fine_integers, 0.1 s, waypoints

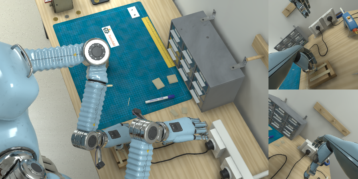R 590 -147 212, 0 0 -100, 100 0 0, 108, tips 16 23 126, 25 155 127, 7 155 127, -11 156 122, -28 156 103. L 417 -54 53, -6 -1 -100, -99 -13 6, 12, tips 16 -75 126, 24 -103 127, 7 -104 128, -11 -104 122, -28 -107 106. Camera 178 -633 1484, 22 48 -85, 93 -37 3
59010,-14672,21186,22210,22215,-22,10800,1608,2282,12634,2492,15526,12730,655,15508,12731,-1141,15580,12247,-2804,15588,10297,41739,-5403,5304,23254,-20341,-616,1192,1615,-7497,12574,2440,-10312,12717,656,-10365,12755,-1120,-10382,12243,-2798,-10670,10642

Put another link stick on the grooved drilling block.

59013,-14652,21171,22210,22219,-15,10800,1608,2283,12635,2493,15526,12730,655,15507,12731,-1141,15580,12247,-2805,15589,10297,41695,-5430,5860,23184,-20372,-707,1750,1615,-7097,12724,2440,-11009,12717,656,-10962,12708,-1120,-11076,12243,-2798,-11317,10642
